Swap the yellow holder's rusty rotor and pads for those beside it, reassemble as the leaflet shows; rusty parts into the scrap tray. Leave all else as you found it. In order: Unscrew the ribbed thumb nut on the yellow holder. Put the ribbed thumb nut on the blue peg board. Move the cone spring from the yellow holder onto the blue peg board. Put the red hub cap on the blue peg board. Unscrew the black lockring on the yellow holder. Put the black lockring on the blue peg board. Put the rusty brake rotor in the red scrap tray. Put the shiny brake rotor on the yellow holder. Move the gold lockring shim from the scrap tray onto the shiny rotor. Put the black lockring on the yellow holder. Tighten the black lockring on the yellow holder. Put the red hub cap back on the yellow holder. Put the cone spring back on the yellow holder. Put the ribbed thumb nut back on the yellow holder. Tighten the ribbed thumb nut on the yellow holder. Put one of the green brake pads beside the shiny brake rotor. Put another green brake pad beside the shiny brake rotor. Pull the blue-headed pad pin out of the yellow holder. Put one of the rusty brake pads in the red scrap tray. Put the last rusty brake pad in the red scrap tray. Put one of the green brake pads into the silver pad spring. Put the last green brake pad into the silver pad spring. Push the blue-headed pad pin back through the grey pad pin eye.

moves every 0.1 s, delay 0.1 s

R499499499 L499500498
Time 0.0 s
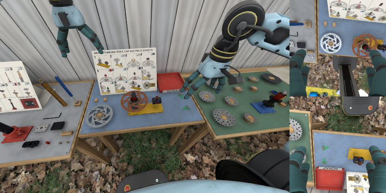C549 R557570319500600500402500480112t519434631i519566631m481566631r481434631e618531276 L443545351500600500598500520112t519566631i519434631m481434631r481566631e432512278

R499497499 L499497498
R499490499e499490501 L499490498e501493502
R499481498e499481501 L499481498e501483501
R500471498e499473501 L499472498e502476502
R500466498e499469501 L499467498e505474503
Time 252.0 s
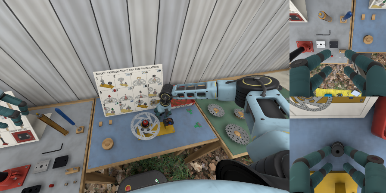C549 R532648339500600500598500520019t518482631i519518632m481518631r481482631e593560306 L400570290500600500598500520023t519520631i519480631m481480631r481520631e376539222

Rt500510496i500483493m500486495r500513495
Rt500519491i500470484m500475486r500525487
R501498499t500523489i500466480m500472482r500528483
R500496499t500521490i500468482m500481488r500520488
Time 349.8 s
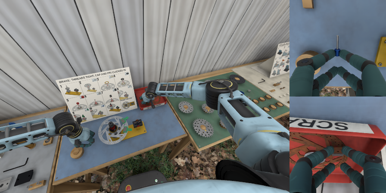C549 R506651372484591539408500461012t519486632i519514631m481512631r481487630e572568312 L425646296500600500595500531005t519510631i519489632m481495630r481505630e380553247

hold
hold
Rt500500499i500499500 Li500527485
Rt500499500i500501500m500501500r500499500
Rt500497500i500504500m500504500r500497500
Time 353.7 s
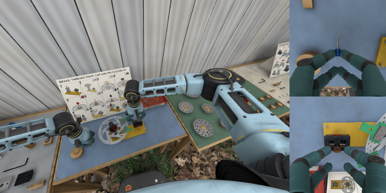C549 R491630325500600500405500469022t519481631i519519631m481519631r481481631e565559315 L425646296500600500595500531004t519510632i519489631m481495630r481505630e380553247

hold
Rm500496501
Rt500503499i500497499m500498499r500504499
Rt500501500i500499500m500497500r500501500
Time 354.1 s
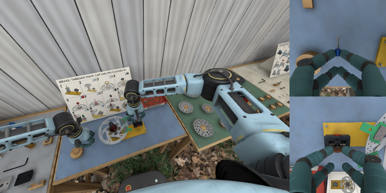C549 R491630325500600500405500469013t519486631i519514631m481516631r481486631e565559315 L425646296500600500595500531004t519510632i519490631m481495630r481505630e380553247

R501497499m500498500
R501493499t500501500
R501486499
R501479499i500498499 Lt500485493i500525486
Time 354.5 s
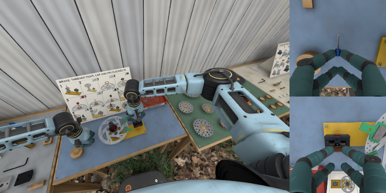C549 R491628325500600500405500469013t519486632i519515632m481514631r481486631e565559315 L425646296500600500595500531004t519510632i519490631m481495630r481505630e380553247

R501474499t500501499
R501473500
R501480500
hold
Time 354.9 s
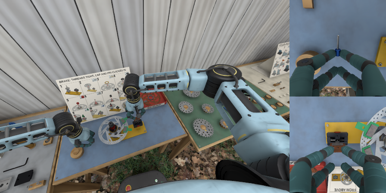C549 R491621325500600501405500469012t519486631i519514631m481514631r481486631e566556315 L425646296500600500595500531004t519510632i519489631m481495630r481505630e380553247

Ri500498499
R501498499
hold
hold
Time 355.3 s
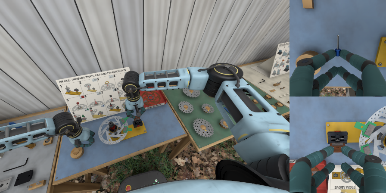C549 R491619325500600500405500469012t519486631i519514631m481514631r481486631e566554315 L425646296500600500595500531004t519510632i519489631m481495630r481505630e380553247

Rt500502500
R502499501i500498500
R510496514503499501500
R519494529506499503500
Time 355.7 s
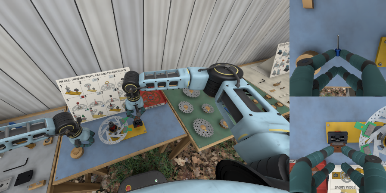C549 R491619325500600500405500469012t519486631i519514631m481514631r481486631e566554315 L425646296500600500595500531004t519510632i519489631m481495630r481505630e380553247

R529500545509498504500
R536509555511498505500i500497499e532500494
R539517560512497505500e531502493
R540520562513497505500
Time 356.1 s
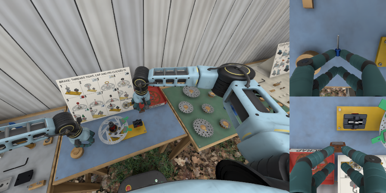C549 R499620339496599510406499467012t519487631i519514631m481514631r481486631e574554314 L425646296500600500595500531004t519510632i519489631m481495630r481505630e380553247

R541522563514497504500
R541522563514498504500i500497499
R541522563514498505500i500496499
R541522563514498505500
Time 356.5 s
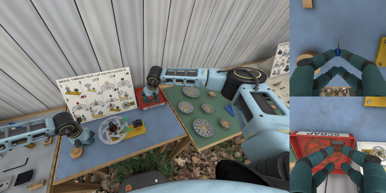C549 R512627360490597523407499464011t519487631i519514631m481514631r481486631e582556311 L425646296500600500595500531004t519510632i519489631m481495630r481505630e380553247

R540524562514497505500
R537527557513497504500
R527532541510498503500
R516536523
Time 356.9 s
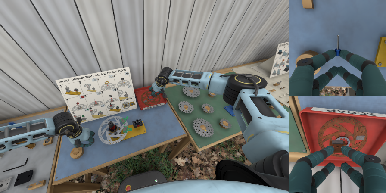C549 R524635380484592535408499461011t519486631i519514631m481514631r481486631e585561309 L425646296500600500595500531004t519510632i519489631m481495630r481505630e379553247

R507530509t500501499
R502521501
R502513496i500497498
R503508493t500502499
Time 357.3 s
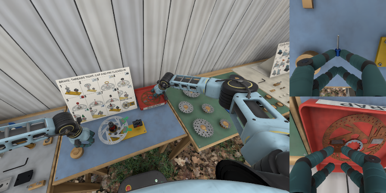C549 R527644384483591538408500461011t519486631i519513631m481514631r481486631e584566309 L425646296500600500595500531004t519510632i519489631m481495630r481505630e379553247

R504508491
R504508490
R504509491
R503509492
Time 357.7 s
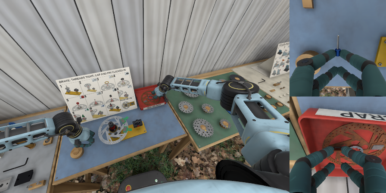C549 R528646381483591539408500461011t519486631i519513630m481514631r481486631e585567308 L425646296500600500595500531004t519510632i519489631m481495630r481505630e379553247

R503510493i500497500e500502499
R502510493e499501500
R502508495t500502500
hold
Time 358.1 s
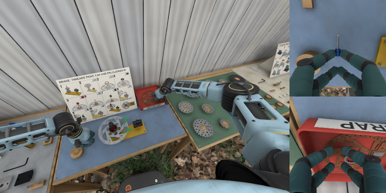C549 R528650379483591539408500461011t519486631i519514631m481514631r481486631e586568308 L425646296500600500595500531004t519510632i519489631m481495630r481505630e379553247

hold
hold
hold
R500499499i500497499
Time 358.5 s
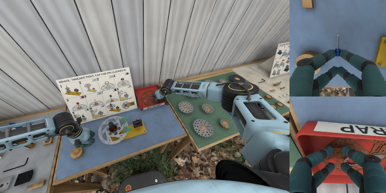C549 R529651379483591539408500461011t519486631i519514631m481514631r481486631e586568308 L425646296500600500595500531004t519510632i519489631m481495630r481505630e379553247

hold
hold
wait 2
Rt500503500
hold
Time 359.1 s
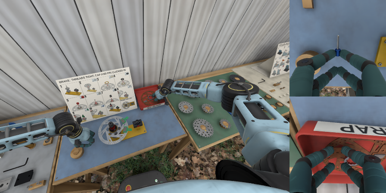C549 R528651379483591539408500461011t519486631i519514631m481514631r481486631e586568308 L425646296500600500595500531004t519510632i519489631m481495630r481505630e379553247

Rt500503499
hold
Rt500498499i500501499m500503500r500497500 Lt500484493i499525487
Rt500497499
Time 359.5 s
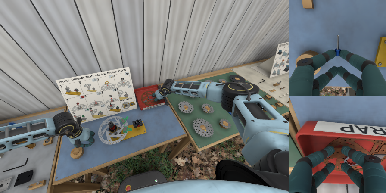C549 R528651379483591539408500461011t519487631i519514631m481514631r481486631e586568308 L425646296500600500595500531004t519510632i519489631m481495630r481505630e379553247

Rt500497499i500502498m500503500
Rt500498500i500502499
R500493499i500502501
R501483499
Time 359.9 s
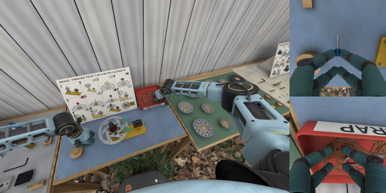C549 R528651379483591539408500461016t519484631i519516630m481517631r481483631e586568308 L425646296500600500595500531005t519510632i519489631m481495630r481505630e379553247

R497469496498499502500i500501501
R491456490494497504500
R479454479488493509500
R466461468480488514500
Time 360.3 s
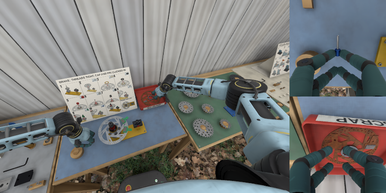C549 R527641377480591536409496459018t519483631i519517631m481517631r481483631e588565307 L425646296500600500595500531005t519510632i519489631m481495630r481505630e379553247

R456471459474484519500
R449478454470481522500
R446482451469481524500
R445485449468481524500
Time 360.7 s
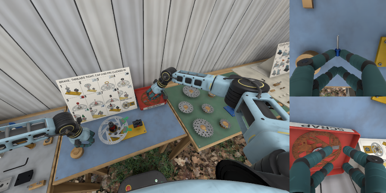C549 R513632365460591506419468450018t519483631i519517631m481517631r481483631e588563308 L425646296500600500595500531005t519510632i519489631m481495630r481505630e379553247

R445488449468481524500
R444491448468480524500
R444493448469481524500
R444495448469481524500
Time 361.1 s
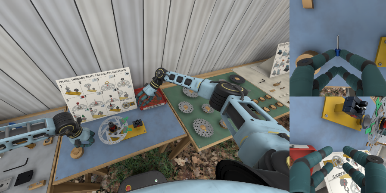C549 R495628348441573466443433453018t519483631i519517631m481517631r481483631e578570310 L425646296500600500595500531005t519510632i519489631m481495630r481505630e379553247

R454497456474485520500
R470498471483490514500
hold
hold
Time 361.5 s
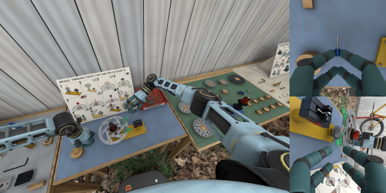C549 R481627335436548440465412467018t519483631i519517631m481517631r481483631e562579309 L425646296500600500595500531005t519510632i519489631m481495630r481505630e380553247

hold
hold
R498505496
R495510493
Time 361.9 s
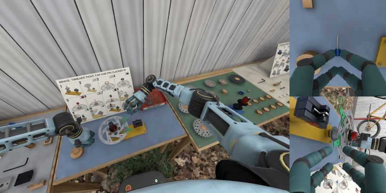C549 R480627334436546439467411468018t519483631i519517631m481517631r481483631e560579309 L425646296500600500595500531005t519510632i519489631m481495630r481505630e380553247

R492513490
R491512488
R491509489
R493506491
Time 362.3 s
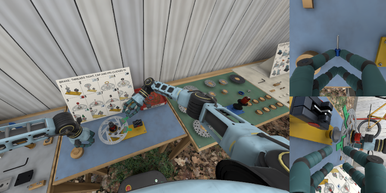C549 R477631332436546439467411468018t519483631i519517631m481517631r481483631e558581308 L425646296500600500595500531005t519510632i519489631m481495630r481505630e380553247

R496503494
hold
hold
hold
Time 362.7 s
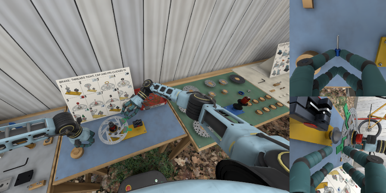C549 R476632330436547439467411468018t519483631i519517631m481517631r481483631e558582308 L425646296500600500595500531005t519510632i519489631m481495630r481505630e380553247

Rt500504500i500495500m500495500r500506500
hold
Rt500504500i500495500m500495500r500506500
Rt500505500i500495500m500494500r500506500
Ri500495500m500495500r500506500
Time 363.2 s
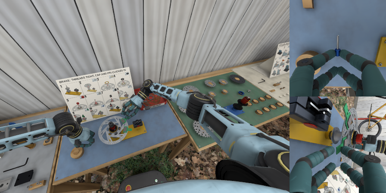C549 R476632330436547439467411468009t519487631i519512631m481512631r481489631e558582308 L425646296500600500595500531005t519510632i519489631m481495630r481505630e380553247

Rt500505500i500495500m500495500r500506500
Rt500505500i500495500m500494500
Rt500505500i500499500
Rt500509496i500485493m500485493r500515492
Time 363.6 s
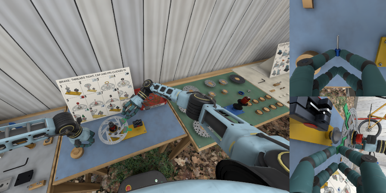C549 R476632330436547439467411468001t519492631i519509632m481507632r481493632e558582308 L425646296500600500595500531005t519510632i519489631m481495630r481505630e380553247

Rt500517489i500470481m500472481r500529480
Rt500524483i500461469m500463469r500538468
R501497499i500463471
R501494499t500524484i500464472r500538469
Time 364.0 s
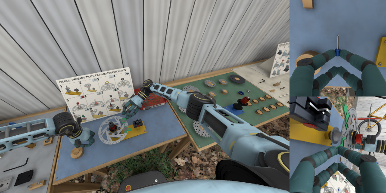C549 R476632330436546439467411468000t519494630i519506630m481505631r481495631e558582308 L425646296500600500595500531005t519510632i519489631m481495630r481505630e380553248

R501490499i500465473
R502485499
R502480499
R501478499
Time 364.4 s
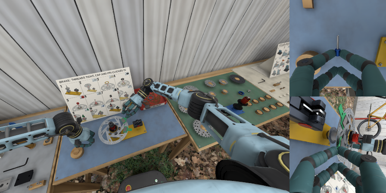C549 R476629330436547439466411468000t519495629i519506630m481505631r481495631e559581308 L425646296500600500595500531005t519510632i519489631m481495630r481505630e380553247

R501483499
R501490499500500500500t500521487i500463471
hold
hold
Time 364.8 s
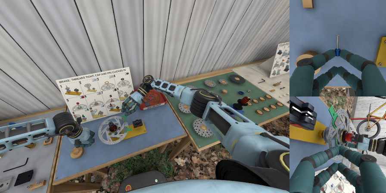C549 R476624330436547439466412468000t519496628i519507631m481505631r481495631e562579309 L425646296500600500595500531005t519510632i519489631m481495630r481505630e380553247

hold
R504489497507485499500
R507479496513470497500
R509475494519457495500
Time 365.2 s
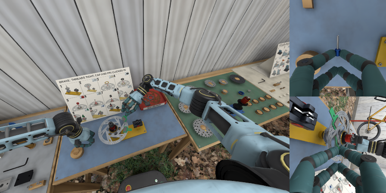C549 R476622330441549436468413462000t519496628i519507631m481505631r481495631e561579310 L425646296500600500595500531005t519510632i519489631m481495630r481505630e379553247

R510477493521452494500t500520488i500462470
R512485491521450494500
R514493489521450494500
R516503489522450494500
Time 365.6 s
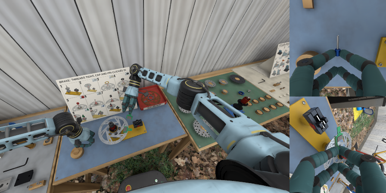C549 R480617328479567429491426433000t519496628i519507631m481505631r481495631e546568312 L425646296500600500595500531005t519510632i519489631m481495630r481505630e380553247

R517509489521453495500
R514509492515465496500
hold
hold
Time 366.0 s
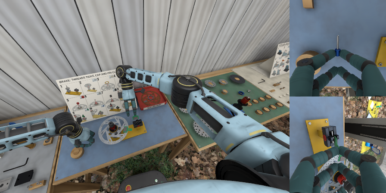C549 R485620325514580442522441423000t519496628i519507631m481505631r481495631e539563311 L425646296500600500595500531005t519510632i519489631m481495630r481505630e380553248

Rt500520489i500462469
R502500499501499500500
Lt500484492i499524487
hold
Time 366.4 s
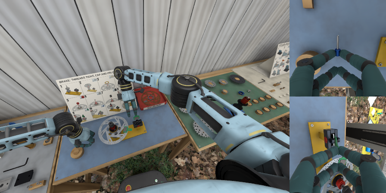C549 R486620325517581444525442423000t519496629i519506630m481505631r481495631e538562311 L425646296500600500595500531005t519510632i519489631m481495630r481505630e380553247

R501499498
hold
hold
R502502497501501500500
R502504496
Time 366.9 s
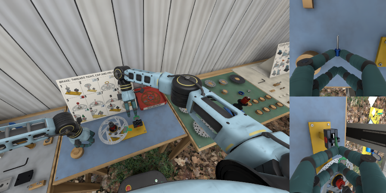C549 R486620325517582445525442422000t519496629i519506630m481505631r481495631e538562311 L425646296500600500595500531004t519510631i519489631m481495630r481505630e380553247

R503506495
R503507495501501500500
R503507495
R503507495502500500500
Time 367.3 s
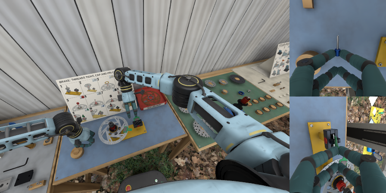C549 R486622324517582445524443422000t519496629i519506630m481505631r481495631e540563311 L425646296500600500595500531004t519510631i519489631m481495630r481505630e380553247

R504504493512500503500
R505501489523500507500t500520488i500462468
R506499485535500512500
R507498483540500514500
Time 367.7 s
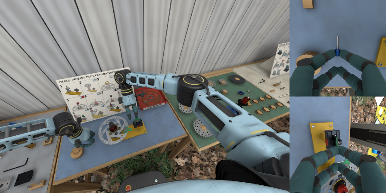C549 R487624322515588454525452416000t519496629i519506630m481505631r481495631e547562313 L425646296500600500595500531004t519510631i519489631m481495630r481505630e380553247

R505498485533500513500
R503500489520500509500
R501501494
R501502499501500501500
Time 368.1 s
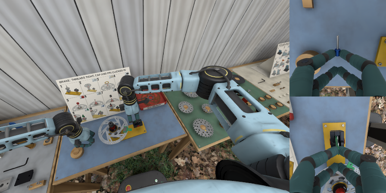C549 R488624319503599490529490405000t519496629i519506630m481505631r481495631e561557315 L425646296500600500595500531004t519510631i519489631m481495630r481505630e379553248

R500502501494500500500
R500501502489500500500
R501499504485500502500
R503498505483500506500
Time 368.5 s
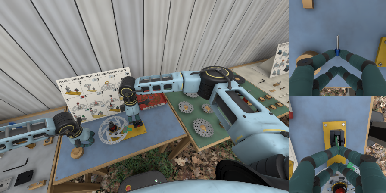C549 R488625319502599487529487405000t519496629i519506630m481505631r481495631e562558315 L425646296500600500595500531004t519510631i519489631m481495630r481505630e380553247

R505498504485500511500
R507498503489501515500
R507499502494501513500
hold
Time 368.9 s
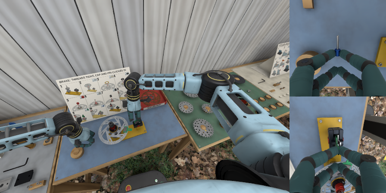C549 R488624320493595471531475408000t519496629i519506630m481505631r481495631e565561314 L425646296500600500595500531004t519510631i519489631m481495630r481505630e380553247

Rt500520489i500461467
hold
hold
hold
